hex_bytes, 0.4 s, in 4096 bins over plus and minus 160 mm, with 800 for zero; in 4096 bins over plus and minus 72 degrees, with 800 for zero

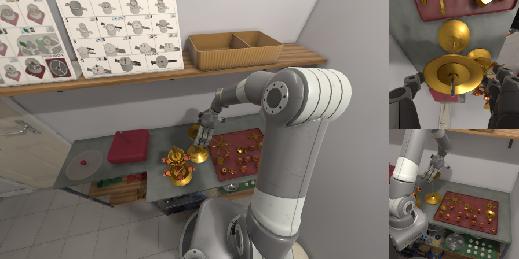R 30 637 505, -39 92 -3, 5 -1 -100, 128, tips 0 -79 176, 30 95 176, 0 72 178, -30 96 176. Base. Head 18 50. Camera 908, 0 77 64, 100 0 0

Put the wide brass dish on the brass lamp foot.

9597FDAB68036B17F843C800800800800800800800800800800800800800800800800800
